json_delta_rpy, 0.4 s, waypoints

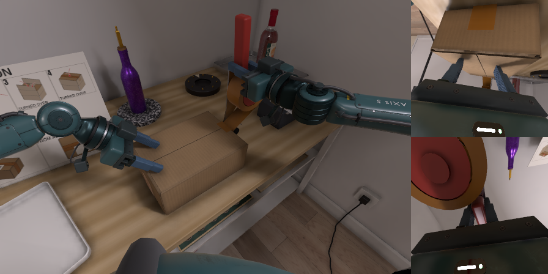R 553 -224 1018, 94 34 -1, -33 94 -7, 22. L 454 14 860, 1 -71 -70, 100 1 0, 70. Base. Head -15 44. Camera 108 -22 1235, 70 -19 -69, -26 -97 0

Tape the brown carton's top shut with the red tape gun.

{"right": {"position": {"x": -0.6, "y": 3.8, "z": 8.6}, "rotation": {"roll": 1.8, "pitch": 0.6, "yaw": 0.3}, "grip": 0.00}, "left": {"position": {"x": 0.6, "y": 0.1, "z": -8.1}, "rotation": {"roll": 0.8, "pitch": 0.1, "yaw": -0.2}}}
